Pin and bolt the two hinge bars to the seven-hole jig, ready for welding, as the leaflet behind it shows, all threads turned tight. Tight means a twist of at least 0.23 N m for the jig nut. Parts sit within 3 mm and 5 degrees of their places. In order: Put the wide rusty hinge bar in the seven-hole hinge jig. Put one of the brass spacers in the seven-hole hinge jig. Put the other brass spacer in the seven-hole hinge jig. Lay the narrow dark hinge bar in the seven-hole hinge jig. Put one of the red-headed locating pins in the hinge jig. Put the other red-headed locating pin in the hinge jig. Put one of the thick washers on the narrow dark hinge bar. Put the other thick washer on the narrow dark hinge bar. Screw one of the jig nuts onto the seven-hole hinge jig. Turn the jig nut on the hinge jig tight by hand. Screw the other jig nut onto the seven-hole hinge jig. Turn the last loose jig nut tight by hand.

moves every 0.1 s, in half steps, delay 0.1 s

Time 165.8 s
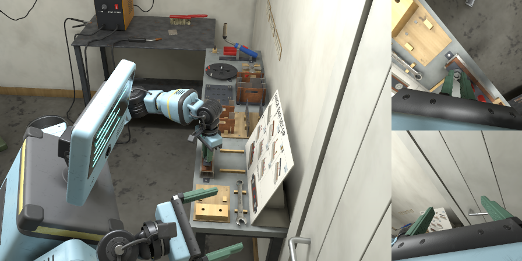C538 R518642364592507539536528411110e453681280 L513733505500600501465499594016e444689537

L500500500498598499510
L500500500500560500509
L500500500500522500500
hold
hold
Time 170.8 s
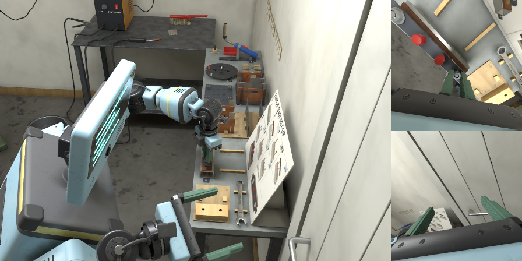C538 R518643364592507539536528411110e453681280 L513733505500600500533500406016e443685537

L501500498501606498500
L501500498498608499500e500500500
L501500498498608499500
L501500498498606499500
L501500498500606500500
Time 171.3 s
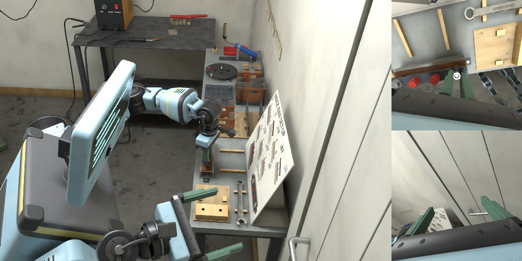C538 R518643364592507539536528411110e453681280 L513733505500600501438500422016e443686537

L501500498498606499500
L501500498498606499500
L501500498500606500500e500502500
L501500498500608500500
L500500497500608500500
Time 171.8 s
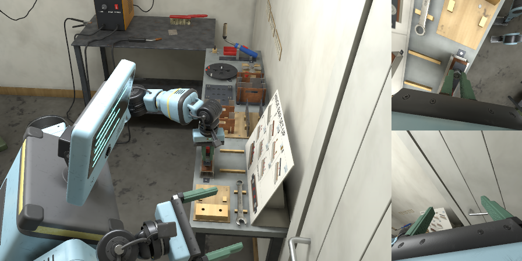C538 R518642364592507539536528411110e453681280 L513733505500600501401500511016e444688537

L500500497500606500500
L500500497500606500500
L498500499500606500500e500500503
L498500499500606500500
L498500499500606500500
